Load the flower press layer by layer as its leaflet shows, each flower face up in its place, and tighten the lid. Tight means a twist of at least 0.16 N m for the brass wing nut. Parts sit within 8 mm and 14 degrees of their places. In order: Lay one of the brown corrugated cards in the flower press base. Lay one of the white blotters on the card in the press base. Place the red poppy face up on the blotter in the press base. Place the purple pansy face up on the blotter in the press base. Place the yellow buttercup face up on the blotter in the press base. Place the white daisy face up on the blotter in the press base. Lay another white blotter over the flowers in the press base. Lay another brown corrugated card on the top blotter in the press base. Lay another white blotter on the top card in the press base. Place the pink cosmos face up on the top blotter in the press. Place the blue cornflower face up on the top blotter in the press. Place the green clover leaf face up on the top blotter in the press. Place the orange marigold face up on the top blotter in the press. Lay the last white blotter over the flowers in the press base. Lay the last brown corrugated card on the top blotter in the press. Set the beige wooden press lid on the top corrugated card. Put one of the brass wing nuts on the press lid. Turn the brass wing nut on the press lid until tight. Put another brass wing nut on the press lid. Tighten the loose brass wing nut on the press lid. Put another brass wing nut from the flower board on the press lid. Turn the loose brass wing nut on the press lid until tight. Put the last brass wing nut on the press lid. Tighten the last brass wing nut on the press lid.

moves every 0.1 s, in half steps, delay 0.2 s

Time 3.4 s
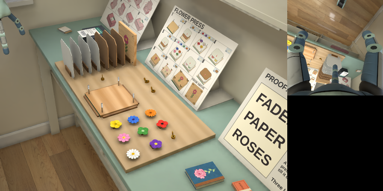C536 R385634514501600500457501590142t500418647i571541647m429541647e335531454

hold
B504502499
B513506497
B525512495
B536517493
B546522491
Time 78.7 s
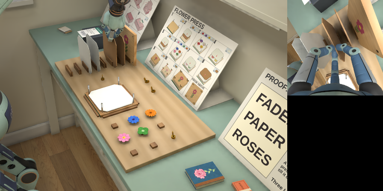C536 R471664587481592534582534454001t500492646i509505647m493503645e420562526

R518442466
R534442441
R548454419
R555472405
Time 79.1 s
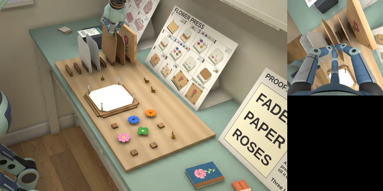C536 R474654582481592534582534454001t500492646i509505647m493503645e418558521

R556486399501498498500i488491492m509499495
R551494400505496496500
R537500406515490490500
R517508416527482483500
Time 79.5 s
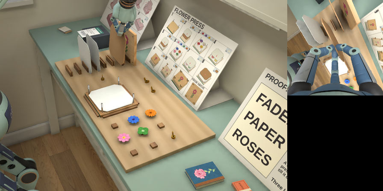C536 R485648561482592535583534455001t500492646i509505647m493503645e422557511

R498514424535478473500
R488520425538478463500
R479526425537480461500t501507496i488490492m509500496
R472532426535480460500
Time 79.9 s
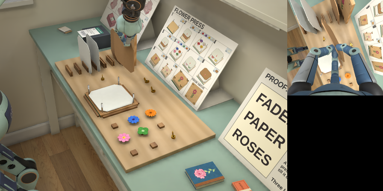C536 R488650544490585552593528474001t500492646i509505647m493503645e420553500

R468534428533484459500
R465540429534490457500
R459546433536496458500
R455550435539502457500
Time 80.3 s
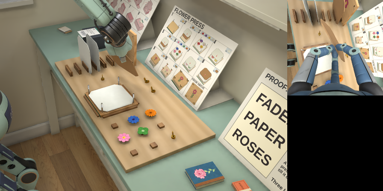C536 R482657528506568573599502490001t500492646i509505647m493503645e420552489

R452552441539512457500
R451554447537522456500t501507497m508500497
R450556453532532458500
R449556459523538460500
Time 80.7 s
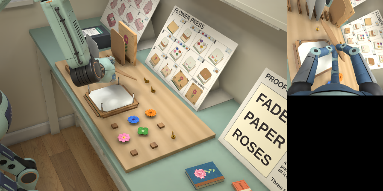C536 R472666516528539588595475481001t500492646i509505647m493503645e429563473

R458548468514536469500
R470532480507526479500
R482518491502514488500
hold
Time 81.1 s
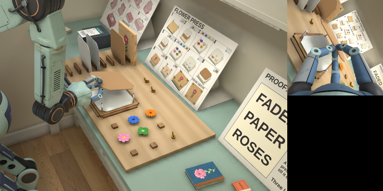C536 R464677507557514581577458453001t500492646i509505647m493503645e439583460

hold
hold
Rt501507496i488489492m508501497
R500500500
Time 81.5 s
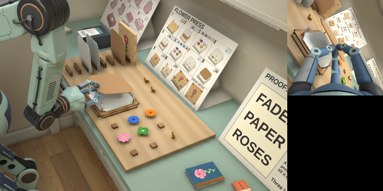C536 R462678507561512578574455450001t500492646i509505647m493503645e440585459

hold
Rt500508496i487493493m508495495
hold
hold
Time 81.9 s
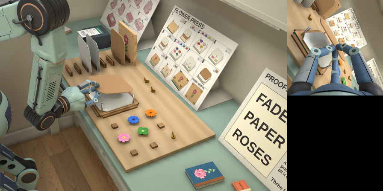C536 R462678507561512579574455450001t500493646i509505647m493503645e439585459

R500510500
R500522500502502501500
R501536503504502502500
R501544503503502504500i488492492m509497495
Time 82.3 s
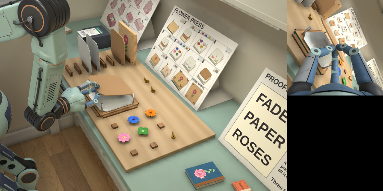C536 R462680507561512578574455449001t500493646i508505647m493503645e441588459

R500542500497500505500
R498530499489500508500
R497518501481500510500
R496510500476498512500
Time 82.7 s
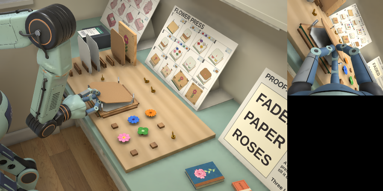C536 R462689507561516578575457450001t500493646i509505647m493503645e443594459

R496506500474496511500
R496504498474498511500
R497502501479498509500i489491493m510498495
R497500501486498506500t500506497i491493495m507498496
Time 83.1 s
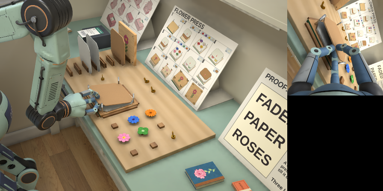C536 R461691507558534574579455459001t500492646i509505647m493503645e440584463

R500500500t500502499i497498499m503500499
Rt500499500i501501500m499501500
Rt500497500i503502500m498502500
Rt500495500i504502500m496503500
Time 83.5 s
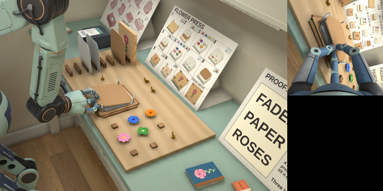C536 R461691506556540572581454463003t500491647i510506647m492503646e439580465

hold
Ri502501500
Rm499501500
hold
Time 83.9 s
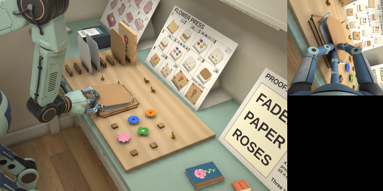C536 R461691507556541572581454463011t500487647i513508647m488505646e439580465

hold
R495500497
R489500494
R484498492
R481492490502500496500
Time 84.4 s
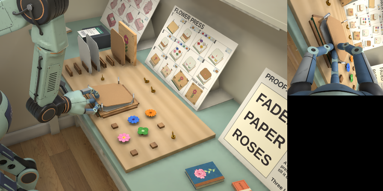C536 R460691506556541572581454463012t500486647i513508647m488505646e438580464

R484472492505500491500t500499500
R491452500509498491500m499501501
R503438520514492499500m499502501
R511434540518482509500
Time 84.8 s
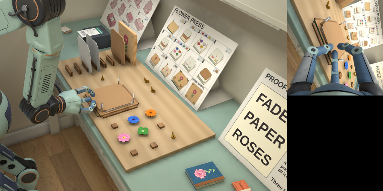C536 R457685505558535574579452461013t500486647i513508647m488506646e436578461

R514436562518472526500
R512446575515466540500
R510450583506464548500
R508452583497464553500
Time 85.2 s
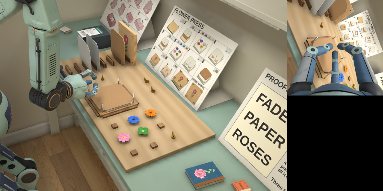C536 R459672517537534587592471472014t500485647i513508647m487507646e430564472

R505456584486470552500
R499458586475476550500
R494462588466482547500
R490466587460488545500
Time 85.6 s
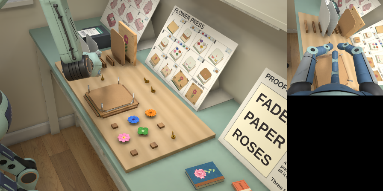C536 R459663536500550586600508496014t500485647i513508647m487507646e421553489

R484470585454498539500
R478474584451506533500
R472480582450514525500
R468484581450520521500
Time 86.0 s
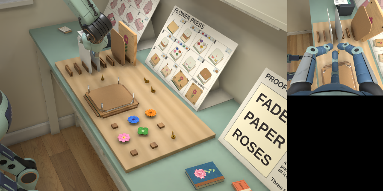C536 R455657554479573565594534491014t500485647i513508647m487507646e411546502

R464490576453524516500
R463496569459528510500
R470500548471522503500
R480500528484516500500
